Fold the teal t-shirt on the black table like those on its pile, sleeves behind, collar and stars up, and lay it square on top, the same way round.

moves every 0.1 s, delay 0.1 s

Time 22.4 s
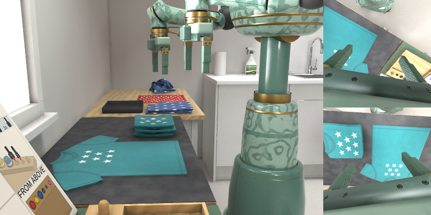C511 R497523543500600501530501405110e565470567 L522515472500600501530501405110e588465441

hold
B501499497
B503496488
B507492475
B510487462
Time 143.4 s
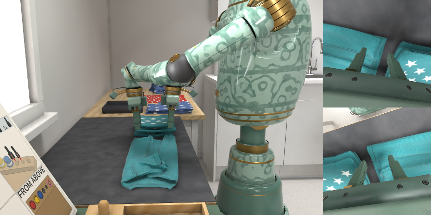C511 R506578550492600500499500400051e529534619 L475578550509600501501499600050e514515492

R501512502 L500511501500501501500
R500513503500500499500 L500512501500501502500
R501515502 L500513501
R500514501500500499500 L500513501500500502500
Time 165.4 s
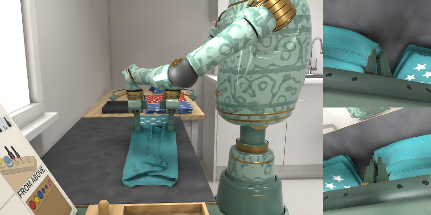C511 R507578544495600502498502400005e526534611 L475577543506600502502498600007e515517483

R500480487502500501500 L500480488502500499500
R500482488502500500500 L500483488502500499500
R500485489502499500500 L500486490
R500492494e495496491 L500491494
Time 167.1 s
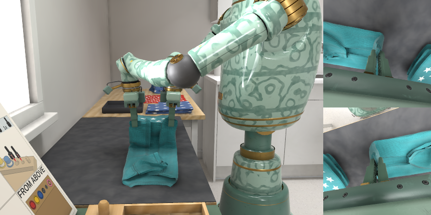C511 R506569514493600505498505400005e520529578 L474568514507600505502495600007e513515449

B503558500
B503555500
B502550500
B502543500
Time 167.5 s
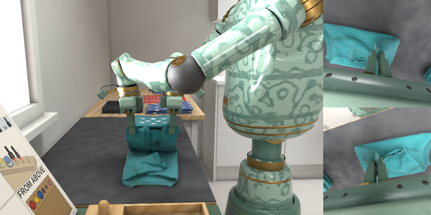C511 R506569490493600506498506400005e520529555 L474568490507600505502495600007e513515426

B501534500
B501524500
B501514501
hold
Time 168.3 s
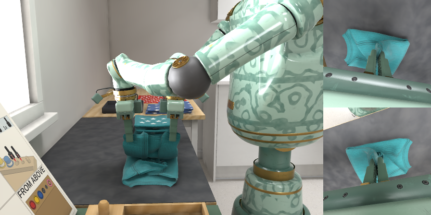C511 R506569477493600505499505400005e520529543 L474568477507600505502495600007e513515415

hold
hold
R500501497501500500500 L500502497501500500500
R500504492502500500500 L500504493502500500500
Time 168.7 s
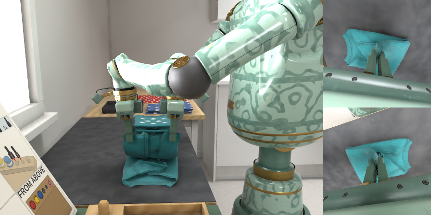C511 R506569477493600506499505400005e519529543 L474568476507600505502495600007e513515415

R500506489503500500500 L499506489503500500500
R500507488503500501500 L499508488504499500500
R500508488503500501500 L499509489504499500500
R500509488504500501500 L500510488504500500500
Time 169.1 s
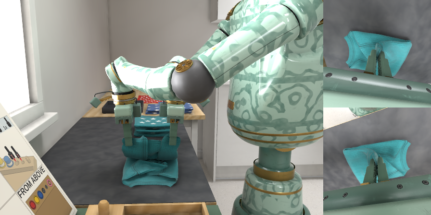C511 R505572472493599510498510400005e520529536 L473571472507599510501490600007e516518410

R500510488504500501500 L500510489504500501500
R500511488504500500500 L500512489505499501500
R501512489503500500500 L500513490
R501513490503500500500 L500513490503500500500
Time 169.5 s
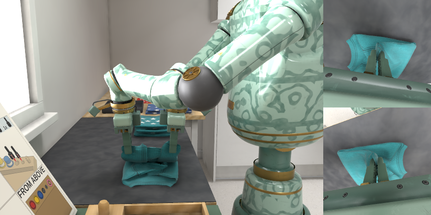C511 R505577467493599516498516401005e521529529 L473576467506599516500484599007e519521405

R500513491502500500500 L500512491502500501500
R500513492502500499500 L500512492502500501500
R500512493 L501512494502500501500
R500511495502500500500 L500511495502500501500
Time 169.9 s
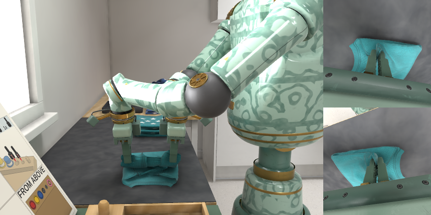C511 R505582464494598519498519402005e523530523 L473581464505598519501481598007e522523403

R501510496 L501510496
R501508497501500500500 L501508496501500501500
R501505498 L500505498
hold
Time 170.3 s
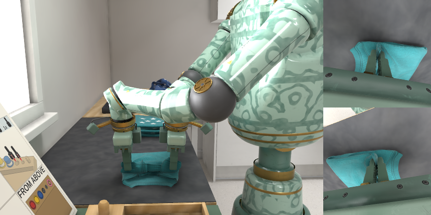C511 R505586462494598521498521402005e525530521 L473585462504598521501479598007e524525402

R500500500
hold
hold
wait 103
R501499500500500500511 L501500500500500500509
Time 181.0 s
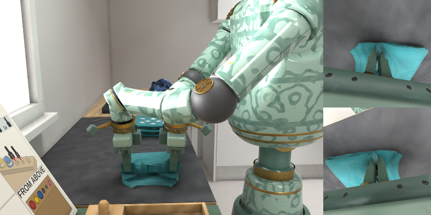C511 R505587462494598520498520402005e525530521 L473586462504598521501479598007e524525402

hold
hold
hold
R500500500
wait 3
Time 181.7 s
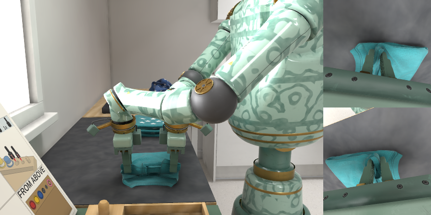C511 R505587462494598521498520402016e525530521 L473586462504598521501479598016e524525402

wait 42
R500500500500500500510 L500499499500500500510
R500500498 L500499498
R501500496499500500510 L500500496499500500510
R501500494 L500500494
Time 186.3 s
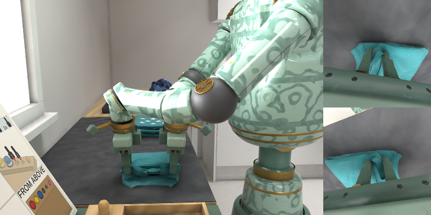C511 R505587461494598520498520402036e525530520 L473586461504598520501480598036e524525401

R501500494498500499510 L500500493498500500510
R501500493498500499500 L500500493
R501500493498500500509 L500501492498500500509
R501500492498500500500 L500501492
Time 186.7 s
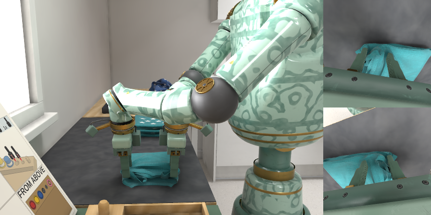C511 R506587458495598518498518402055e525529519 L473586458504598518501482598055e524524400

R500500492498500500505 L500500492498500500505
R500500493498500500500 L500500493498500500500
R501499494498500500500 L500500493
R501500494 L500500494499500500500
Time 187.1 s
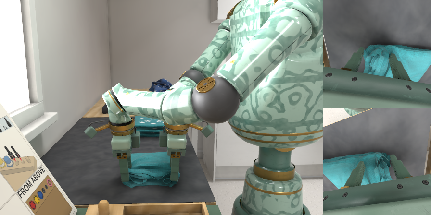C511 R506587455495599515498515401060e526529517 L472586455504599515501485599060e524524398

R501500495499500499500 L501500496499500500500
R500502498 L501502498
R500503500499500500500 L500504499499500501500
R501505500 L500505500
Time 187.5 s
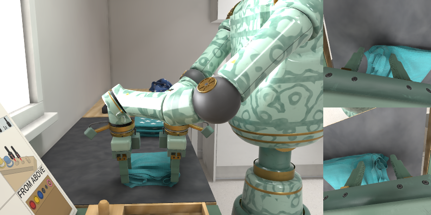C511 R506588454496599514499514401060e526529516 L472587454504599514501486599060e524524398

R501506500498500500500 L500505500498500500500
R500507500 L501506500
R500507500 L500507501499500500500
R500507500499500500500 L501507500499500501500
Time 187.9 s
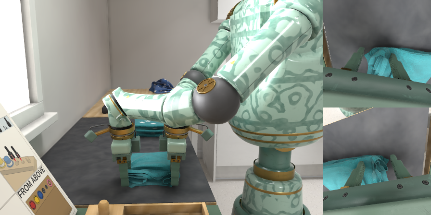C511 R506591454496599512499512401060e526530517 L472590454504599513501487599060e524525399

R500506500499500500500 L501506499
R501505501 L501505500499500500500
R501504500499500499500 L500504500499500500500
hold
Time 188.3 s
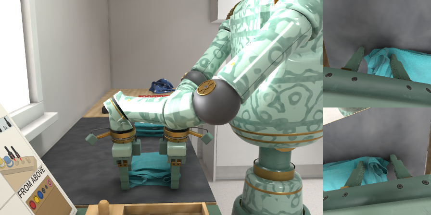C511 R506593454496599511499511401060e527530517 L472592454503599511501489599060e525525400

hold
L500502500
R500501501500500500495 L500502500499500500496
hold
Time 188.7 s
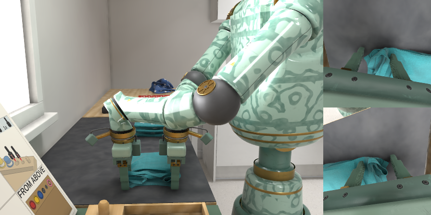C511 R506593454496599511499511401055e527530517 L472592454503599512501488599056e525525400

R500502501499500500497 L500502500499500500496
R500502502 L500502501
R500502502500500500495 L500502501499500500495
R500502502 L500502502
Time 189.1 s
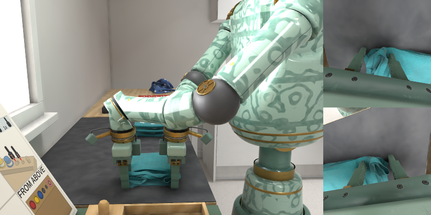C511 R506593454496599511499511401048e527530518 L472592455503599511501489599047e524525401

R500502502500501500496 L501503501500500500496
R500502503 L501503501
R500502502499500500495 L500503501499500500496
R500502503 L500502502
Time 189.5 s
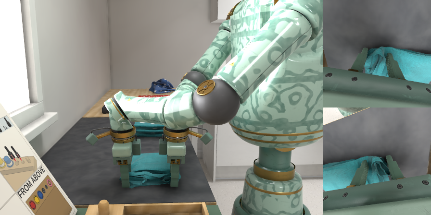C511 R506593455496599511498511401039e527531518 L472592455503599512501488599039e524525401

R500502502500500500496 L500502501499500500495
R500502502 L500502502
R500502502499500500495 L501503501499499500496
R500501503 L501502502
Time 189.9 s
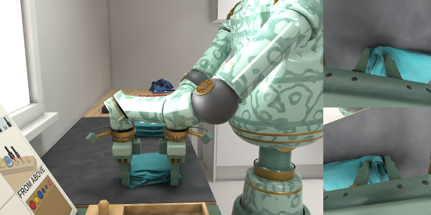C511 R506593456496599511498511401030e527531519 L472592456503599511501489599031e524525402

R500502503500500499496 L500502501499500500495
R500502503 L500502502
R500501502500500500495 L500502501500500500496
R500501503 L500502501
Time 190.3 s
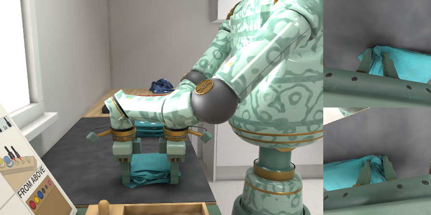C511 R506593457496599511499511401022e526531520 L472591457503599511501488599022e524525402

R500502503500500500496 L500502501500500500496
hold
R500501502500500500495 L500502501499500500495
R500501503 L500502502
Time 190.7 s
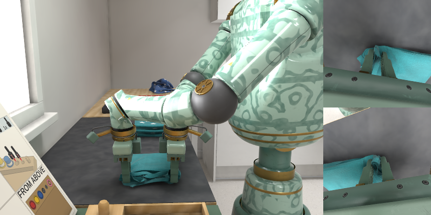C511 R506592457496599511499511401014e526531521 L472591457503599511501489599014e524525403

R500501503500500500495 L500502502499500499496
R500501503
R500502503500500499497 L501502502500500500497
R500502503 L501501502
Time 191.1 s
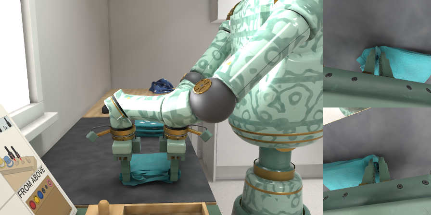C511 R506592458496599510499510401008e526532522 L472591458503599511501489599007e523525404

R500501503 L501502502
hold
R500502503 L501502502
hold
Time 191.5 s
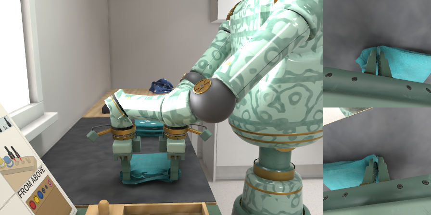C511 R506592458496599510499510401008e526532522 L472591459503599511501489599007e523525404

hold
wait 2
R499500502 L500501499500500500507
L500500497500500500514
R500499501 L500499496
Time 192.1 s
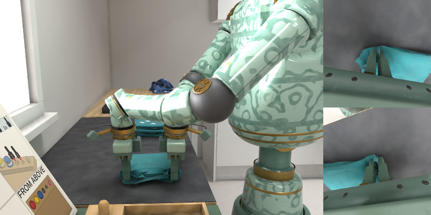C511 R506592459497599510499510401008e526532523 L472591458503599511501489599021e523525403

R500498500 L501499496501500500507
R500498500 L501500496
R500498501 L500500496500500500507
R500498501 L500500496
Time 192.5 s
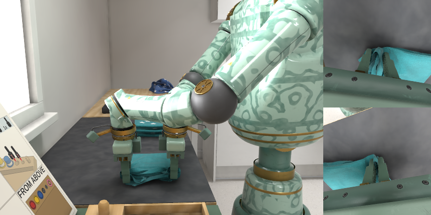C511 R506591459497599511499510401007e526532523 L472591457503599512501488599035e524525402

R500498500 L500500496500500500507
R500498500 L500501496
R500497500 L500500496501500500507
R500497500 L501500496
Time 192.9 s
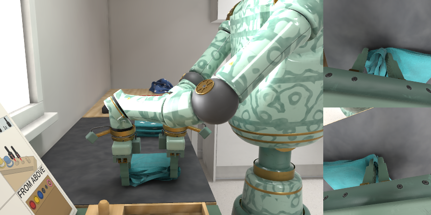C511 R506590459497599511499510401007e526531523 L472591455503599512501488599049e524525400

R501497500 L501501496501500500507
R501498500 L500501496
R500498500 L500501495500499500507
R500498500 L500502496
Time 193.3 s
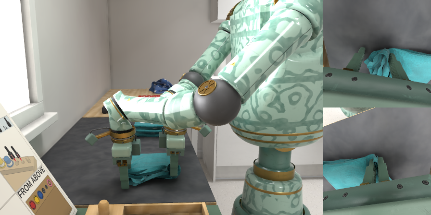C511 R506589459497599511499510401007e525531523 L472591453503599513501487599063e525525399

R501497500 L500502496500500500500
hold
hold
hold
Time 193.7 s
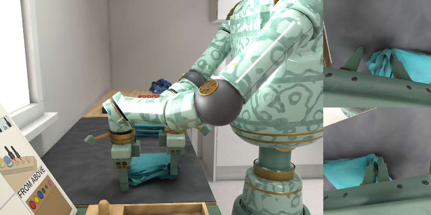C511 R506589459497599511499510401007e525531523 L472592452503599513501487599063e525525398

R500500500
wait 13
L500503500501500501496
L500504500501500501491
L500504501501501501500
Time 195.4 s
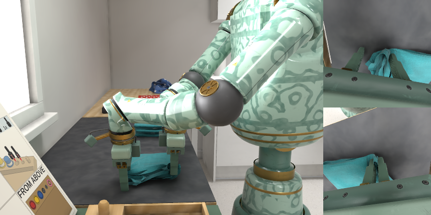C511 R506588459497599511499510401007e525531523 L472592452502599514501486599054e526526398

L500504503501501500496
L500504504502500500500
L500503505503500500495
hold
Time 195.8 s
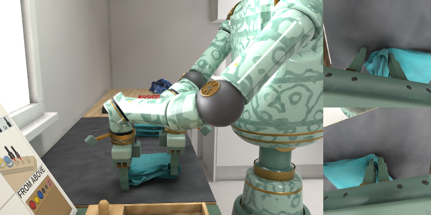C511 R506589459497599511499511401007e525531523 L472592452502599516501484599046e526526398

L500503505503500500495
L500504506503500500500
L500503506503501500495
L500504507504501500500
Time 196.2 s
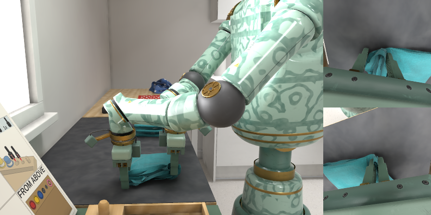C511 R506588459497599511499511401007e525531523 L472592454502598518501482598037e526526398

L500503506504500500495
L501504506504500500500
L501504505504500500495
L501504506505501500500
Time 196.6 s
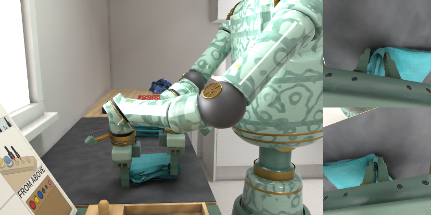C511 R506588459497599511499510401007e525531523 L472592455501597523501477597028e527527398

L500503506505501500495
L500504507506500500500
L500504505506500500496
L500504505507500500500
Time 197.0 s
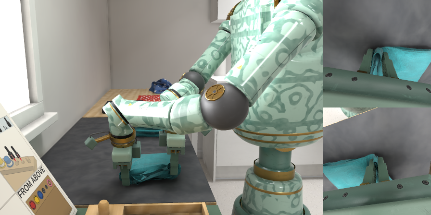C511 R506588459497599511499510401007e525531523 L472592456501596529501471596019e528527397

L500504505508500501494
L500504506507500501500
L501503506505500500496
L501503507
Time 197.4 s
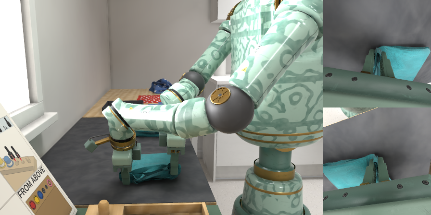C511 R506589459497599511499511401007e525531523 L472591457501593537501463593011e530528395

L500503505501501500494
L500503504501501500494
L501503501500500500500
hold
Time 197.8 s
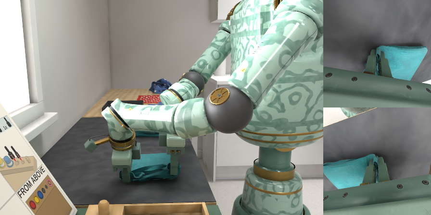C511 R506588459497599511499510401007e525531523 L472591458501593538501462593007e530528396

hold
hold
R500497500 L501500501498500500500
R500495500500500501500 L501496501497500499500
R500492500 L500493501496500499500
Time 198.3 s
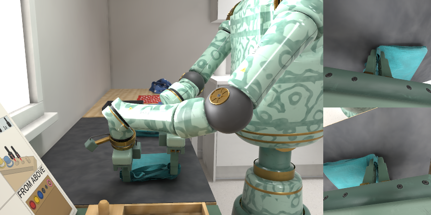C511 R506588459496599510499510401007e525531523 L472590458502593536501464593007e529528396

R500491500 L500490501495500500500
R500490499 L500487501494500500500
R501490499 L501486500494500499500
R501489499500500501500 L500485501494501499500
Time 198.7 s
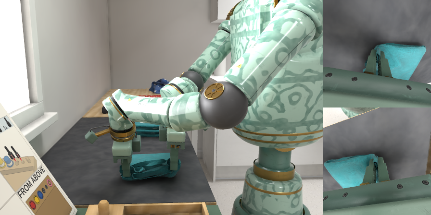C511 R506584459496599510499510401007e524530523 L472586458502596529501471596007e526525396

R501489500 L500486500494501499500
R500490500 L500486501494500499500
R500491500 L501487500495500499500
R501492500500500501500 L501489500496500499500
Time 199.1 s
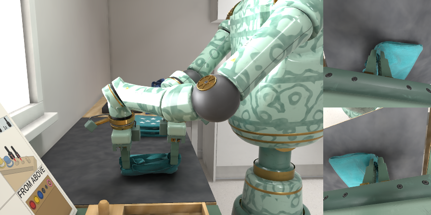C511 R506580459495599510499510401007e523529523 L472580459504598521501479598007e523522397

R501493499 L501491500496500499500
hold
hold
hold
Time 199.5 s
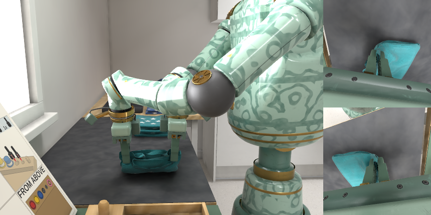C511 R506578458494599510498510401007e523529523 L473578459504598517501483598007e521521398

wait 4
R500495500499500500500 L501495500499500500500
R501490500 L501490499497500500500
R501487500498499500500 L500486499496499500500
R500486500497499500500 L500485498496499499500
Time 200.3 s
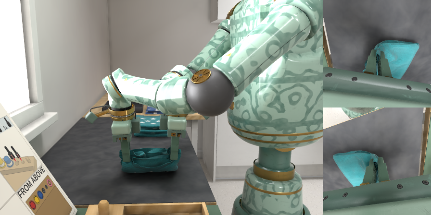C511 R506575458494599509499509400007e522528524 L473575458505599515501485599007e520519398

R500484499497499500500 L500483498496499499500
R500483498497499500500 L500482498495499499500
R501482498497498500500 L500481497494499500500
R501481498497498500500e496496502 L500479496494499500500
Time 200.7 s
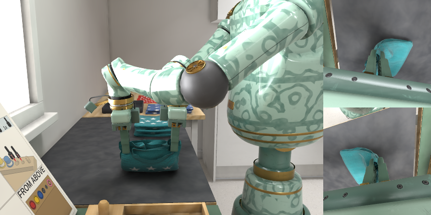C511 R506569458494600504500504400007e519526526 L473568457505599509499491600007e517514398

R501479498497498500500 L500478495494499499500
R501478497496499500500 L500478495494498499500
R501478497496498500500 L500477495494498499500
R501477497496498499500 L500476494494498499500
